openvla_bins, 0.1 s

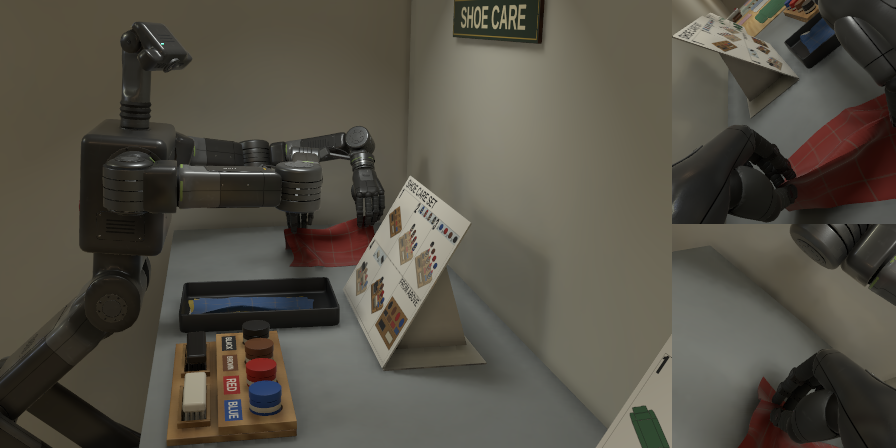R -110 9 2023, -1 96 28, -17 -27 95, 1, tips 15 40 124, 21 56 125, 3 54 125, -12 51 122, -27 52 110. L 66 -6 2046, 0 97 23, -16 -23 96, 1, tips 15 -39 124, 21 -55 125, 4 -55 125, -13 -50 122, -27 -52 109. Base. Camera 602, 0 -97 -25

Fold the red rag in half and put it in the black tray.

127 123 126 128 129 128 0 128 128 128 128 128 128 128 128 128 128 128 128 128 128 128 127 123 126 128 128 128 0 128 128 128 128 128 128 128 128 128 128 128 128 128 128 128 128 128 128
